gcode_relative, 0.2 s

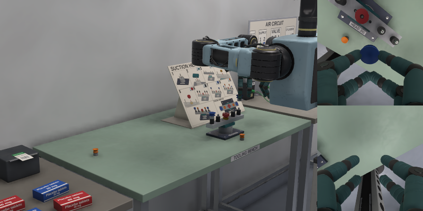R 324 -285 151, -1 0 -100, -53 -85 1, 32, tips 19 -24 131, 19 24 131, -19 23 131, -19 -23 131. L 359 -114 170, -1 1 -100, 56 -83 -1, 21, tips 18 18 129, 19 -19 131, -19 -5 125, -19 5 125. Base. Camera -648 1492 602, 66 -71 -25, -73 -68 0

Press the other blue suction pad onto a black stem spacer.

T1 G91 G1 X0.0 Y0.0 Z0.0 A0.0 B0.0 C0.0 S32.0
T2 G91 G1 X-0.5 Y-3.1 Z-7.4 A0.0 B-0.2 C0.0 S6.1
